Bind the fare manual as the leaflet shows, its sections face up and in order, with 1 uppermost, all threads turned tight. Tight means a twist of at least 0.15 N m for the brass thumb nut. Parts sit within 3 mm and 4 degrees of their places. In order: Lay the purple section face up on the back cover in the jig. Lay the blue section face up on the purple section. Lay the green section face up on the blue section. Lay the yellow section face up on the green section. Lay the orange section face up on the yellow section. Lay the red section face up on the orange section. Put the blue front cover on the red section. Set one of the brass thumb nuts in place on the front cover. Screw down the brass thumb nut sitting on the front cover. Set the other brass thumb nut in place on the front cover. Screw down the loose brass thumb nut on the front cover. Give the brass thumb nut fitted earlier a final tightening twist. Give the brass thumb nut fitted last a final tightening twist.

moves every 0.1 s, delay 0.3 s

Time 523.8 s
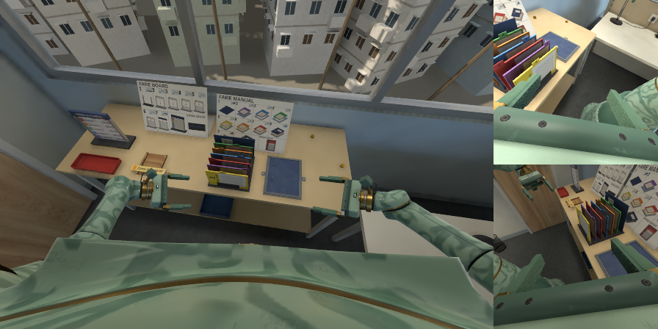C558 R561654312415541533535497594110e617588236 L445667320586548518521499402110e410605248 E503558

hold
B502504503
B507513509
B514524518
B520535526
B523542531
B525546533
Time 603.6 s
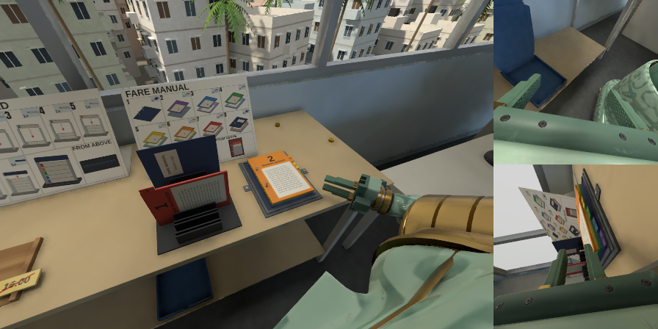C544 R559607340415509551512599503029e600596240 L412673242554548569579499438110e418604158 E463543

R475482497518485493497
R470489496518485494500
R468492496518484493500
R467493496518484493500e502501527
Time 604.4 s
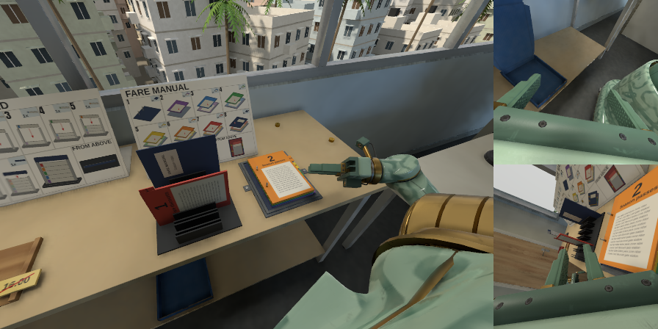C544 R540591337401511513517578560026e608592257 L412673242554548569579499438110e418604157 E463543

R469495497518485493500
R469495497517485493500
R469495497517485493500
R469495498518485493500
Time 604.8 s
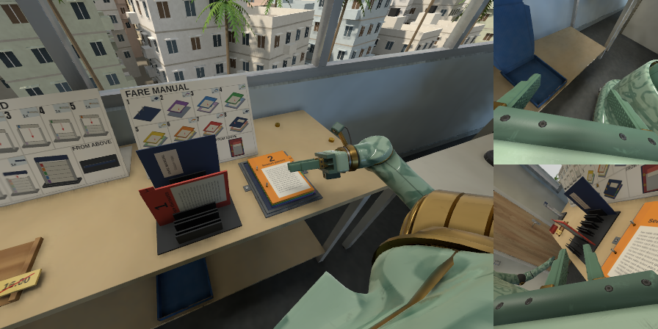C544 R527589336402519497509560579026e608590272 L412673242554548569579499438110e418604157 E463543

R469495498518486493500
R470495498518486493500
R470495498518485493500
R470495499517485493500e483478540
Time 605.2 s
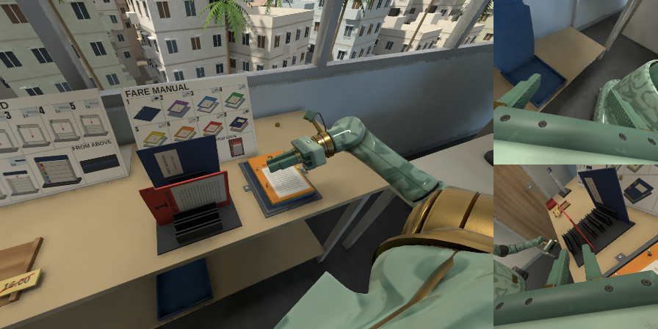C544 R514587335407532481493536593023e607584289 L412673242554548569579499438110e418604157 E463543

R473495500516487493500e480484534
R477495500514489495500e480489527
R485497500510493497500
R493498500
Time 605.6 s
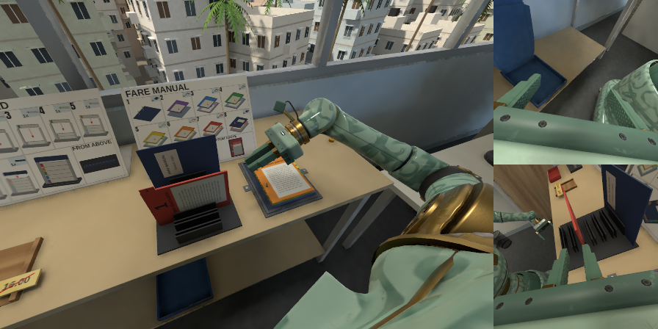C544 R499585334419551471471510595023e602574306 L412673242554548569579499438110e418604157 E463543

hold
R500499500500500500500
hold
hold
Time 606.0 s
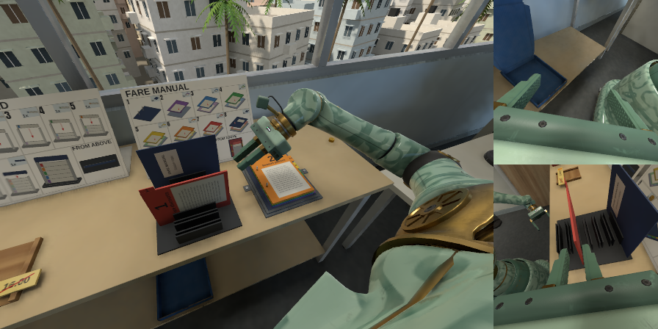C544 R493584334424558470463500593023e596571314 L412673242554548569579499438110e418604157 E463543

R491507496
R481514492
R474519489
R472520488500500500497
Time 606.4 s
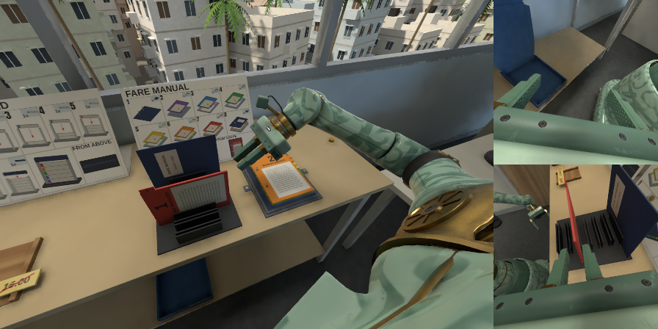C544 R493585334424558470463499593023e595571315 L412673242554548569579499438110e418604157 E463543

R478516491
R486511494
R494505497
hold
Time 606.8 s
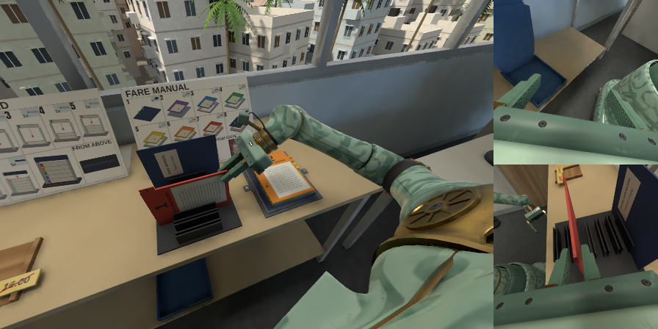C544 R482593329424558470463500593020e588578316 L412673242554548569579499438110e418604157 E463543

R500500500
R500500500500500500480
hold
hold
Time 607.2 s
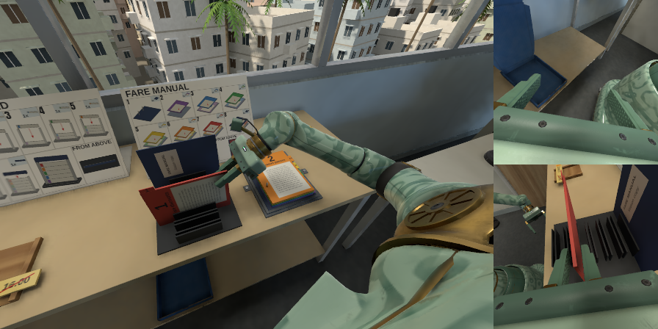C544 R479595328424558470463500593020e585581316 L412673242554548569579499438110e418604157 E463543

hold
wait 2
R507487502
R515474505
R526468509499501501500
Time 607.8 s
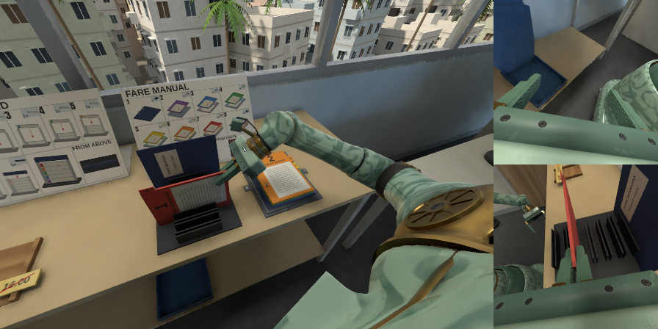C544 R479595328424558470463500593005e585581316 L412673242554548569579499438110e418604157 E463543

R536469514497502502500e527479494
R546478518495504502500e533479486
R554487521494505503500e536481478
R556491522494505503500e530488476
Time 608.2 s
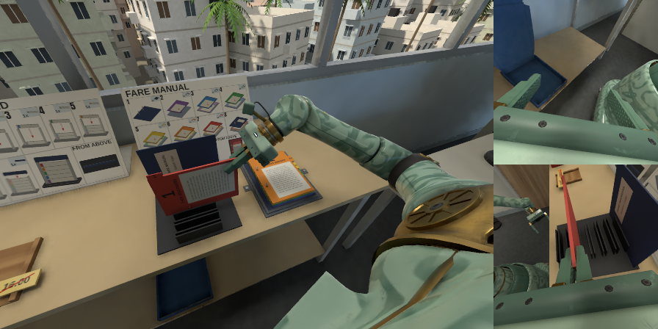C544 R487584331423557470464500593005e590575316 L412673242554548569579499438110e418604157 E463543

R556492522493506503500
R554495520490508504500
R551498518487510505500
R539503512485512506500
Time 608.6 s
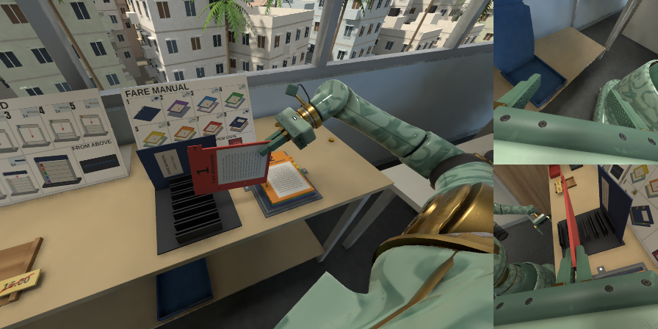C544 R510578341419551472471507596005e604567308 L412673242554548569579499438110e417604157 E463543

R526507506483514507500
R516510501482515508500
R511511499482515508500
R509511498482515508500
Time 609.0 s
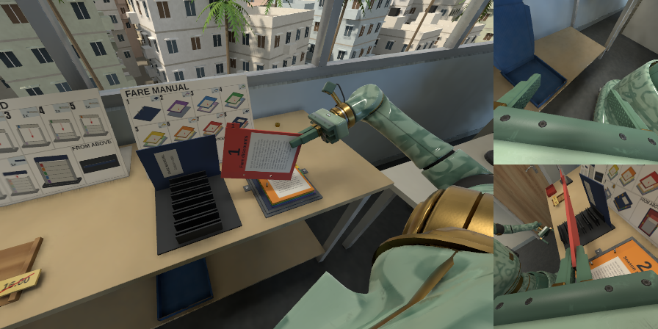C544 R528578347412541476484522596005e610572298 L412673242554548569579499438110e417604157 E463543

R509511498482515508500
R509512499482515509500
R508512499483515509500
R508512499483515508500
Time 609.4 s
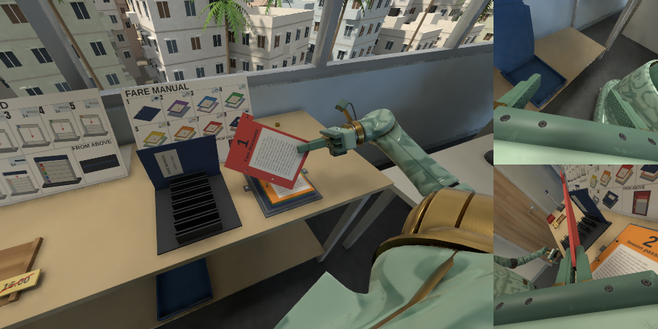C544 R534582347404525488501547588005e609583286 L412673242554548569579499438110e418604157 E463543

R507512498482514508500
R506513498483514508500
R505513499483515508500
R504513498483515509500
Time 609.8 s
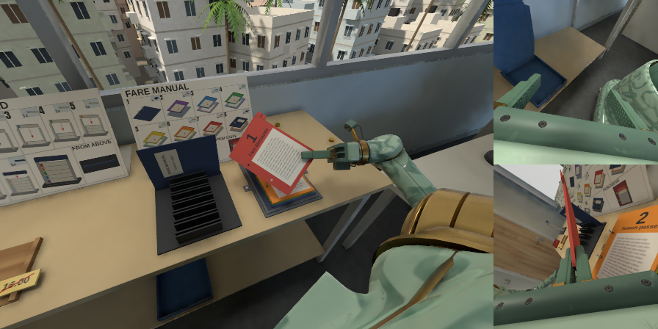C544 R538589347401511509514572568005e606592273 L412673242554548569579499438110e418604157 E463543

R504514498483515509500
R504515497483514508500e484512471
R504515497483514508500e483511471
R503514498483515508500
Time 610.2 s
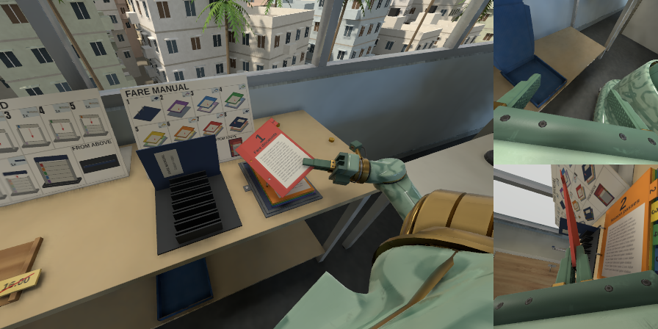C544 R540595347404503529516589543005e601599260 L412673242554548569579499438110e418604157 E463543

R503515498483514508500
R503517498488510506500
R502517498494505503500
R500511499497502501500
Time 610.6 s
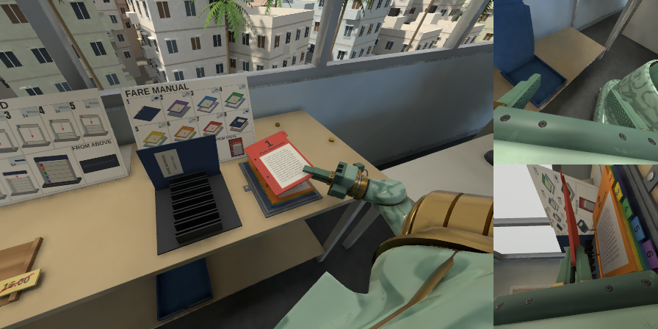C544 R542601346413503549512598514005e594603248 L412673242554548569579499438110e418604157 E463543

hold
R500500500
hold
hold
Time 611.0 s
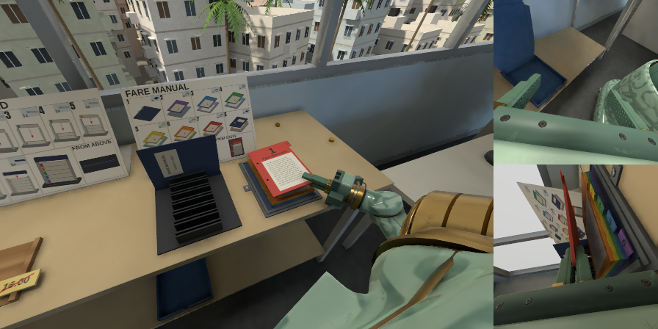C544 R542607345417505555508600503005e591604242 L412673242554548569579499438110e418604157 E463543

R500502500501500501500
R500504500501500502500
R500504500
R500503499
R500503499501500500500
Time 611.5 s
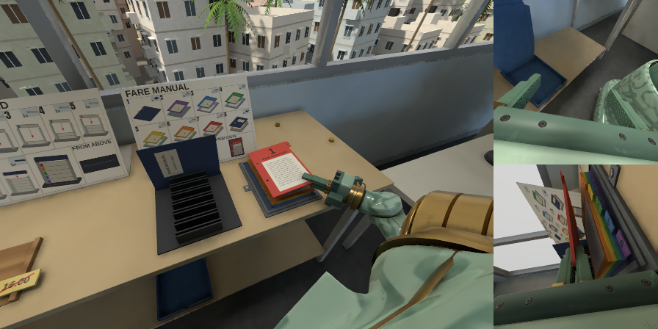C544 R542608345417504555508600504005e591605242 L412673242554548569579499438110e418604157 E463543

R500503500501500499500
R500502500499500499500
R500501500499500498500
R500501500499500498500
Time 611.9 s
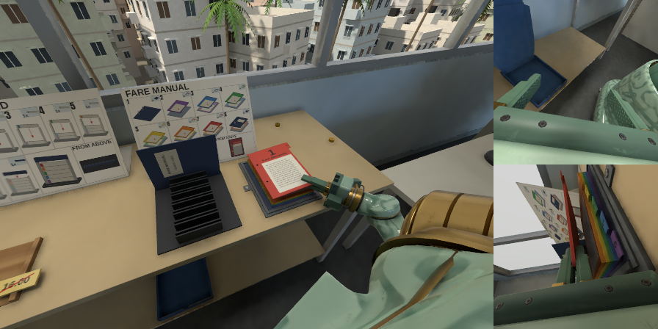C544 R542610345417503555507600504005e590605242 L412673242554548569579499438110e418604157 E463543

R500501500499500499500
hold
R500499500500500500500
hold
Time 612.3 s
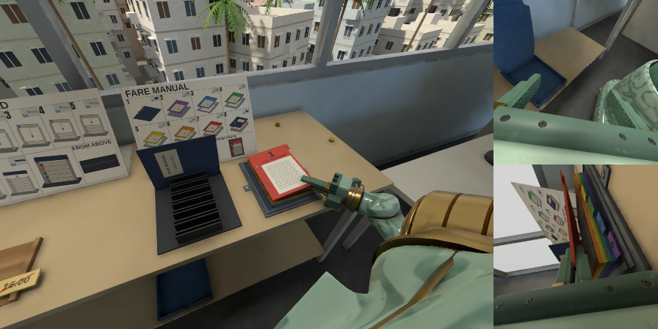C544 R542611345417507555510599502005e591605243 L412673242554548569579499438110e418604157 E463543

hold
R500500500500500500517
hold
hold
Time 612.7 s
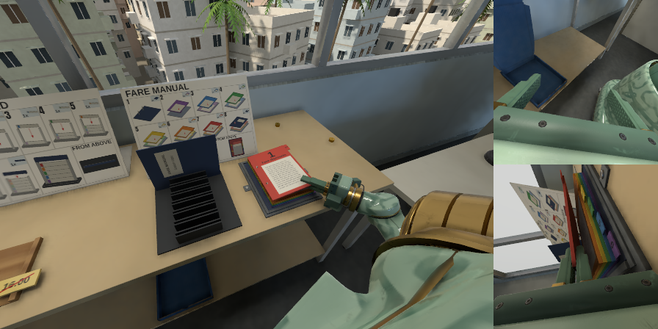C544 R542611345417508555510599502005e591604243 L412673242554548569579499438110e418604157 E463543

R501499500
hold
R502500499
R504500498
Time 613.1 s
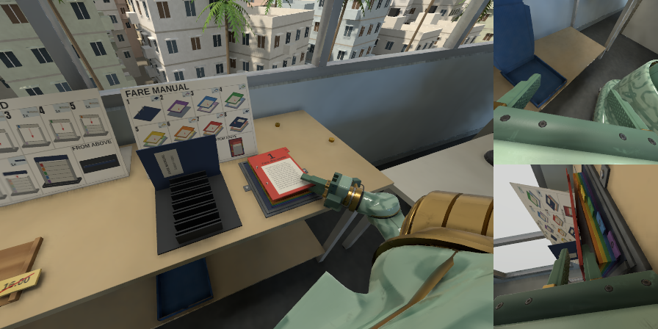C544 R542611346417508555510599502021e591604243 L412673242554548569579499438110e418604157 E463543

R513500496
R523500493
R529499491
R530497491501499500500
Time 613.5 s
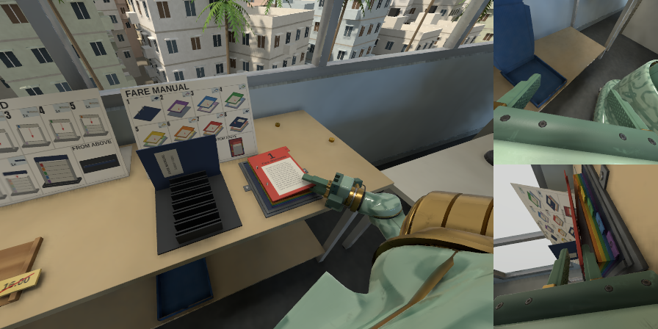C544 R543611345417508555510599502022e591604242 L412673242554548569579499438110e418604157 E463543

R527486491505496498500
R519473493510491495500
R505465496514487494500
R491463500517485493500e515493523
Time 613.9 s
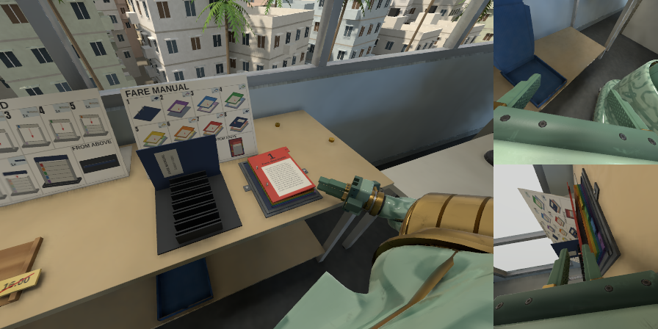C544 R556610341416507554511599504022e595601240 L412673242554548569579499438110e418604157 E463543

R478470505519484492500
R468480509519483492500
R462487511518483493500
R460490513519484492500
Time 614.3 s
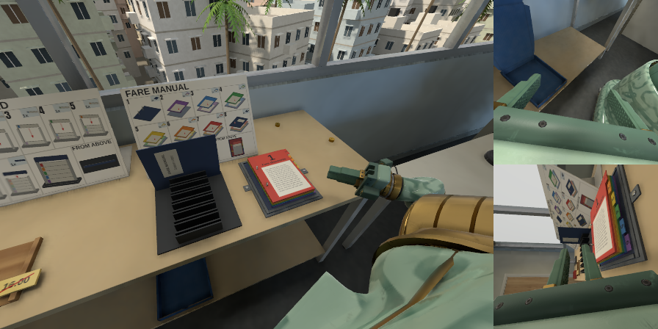C544 R557597340409506541517595524022e603595245 L412673242554548569579499438110e418604157 E463543

R460491513519484492500
R460492513518484492500
R460492513518484492500
R460493514519485492500
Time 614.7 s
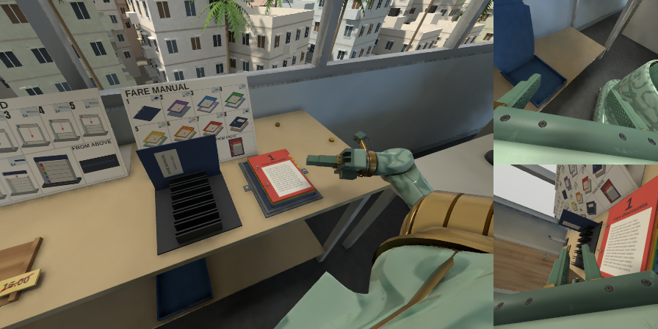C544 R542590345402509519518581555022e606594263 L412673242554548569579499438110e418604157 E463543

R460493514519485492500e488485550
R461493514518484492500e485482550
R461493514518484492500e482479549
R461493514519485492500e477479547
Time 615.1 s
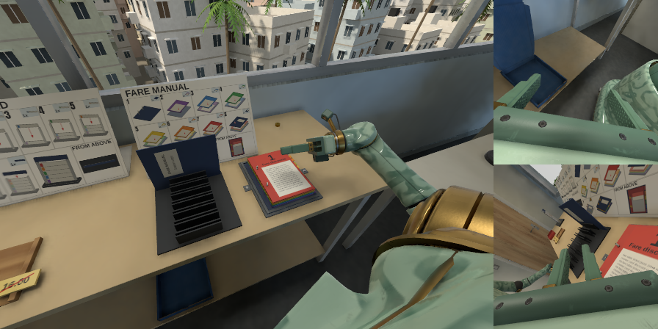C544 R522586351402520496508557582022e604590285 L412673242554548569579499438110e418604157 E463543

R462493514519485492500e472480544
R462493515519485492500e465481541
R462493516519485492500e459482538
R463493516518485492500
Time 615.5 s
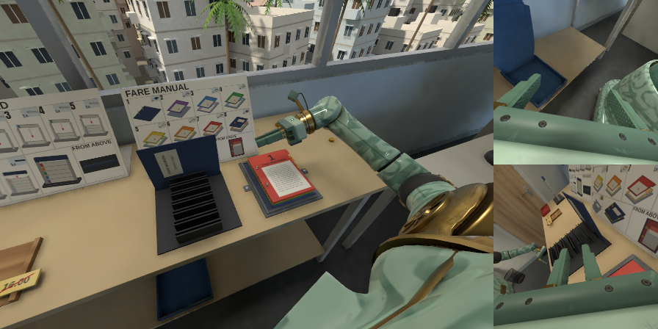C544 R506584356407533481493535593022e596581307 L412673242554548569579499438110e418604157 E463543

R467494513516487493500
R473495510513490495500
R484497506507495497500
R494499502503499499500
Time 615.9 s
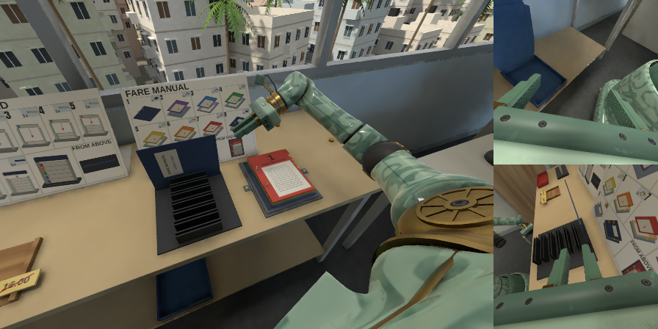C544 R488581364420552470470507595022e579573324 L412673242554548569579499438110e418604157 E463543

R500499500501500500500
hold
hold
R490507495
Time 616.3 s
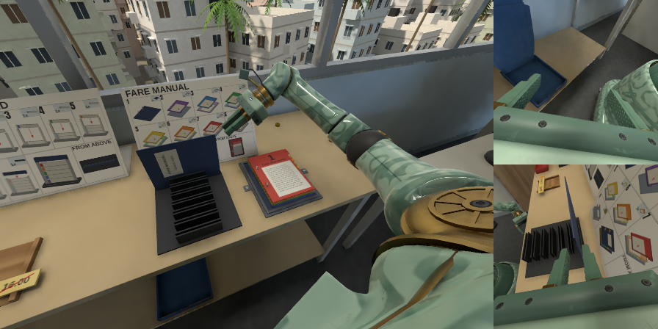C544 R483580366424558470463500593022e570568329 L412673242554548569579499438110e418604157 E463543

R481514491
R474520489
R472521489
R478517491
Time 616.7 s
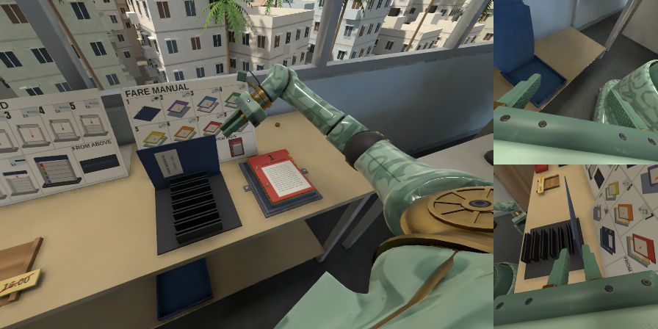C544 R480582365424558470463500593022e569569329 L412673242554548569579499438110e417604157 E463543

R486510494
R493505497
hold
hold
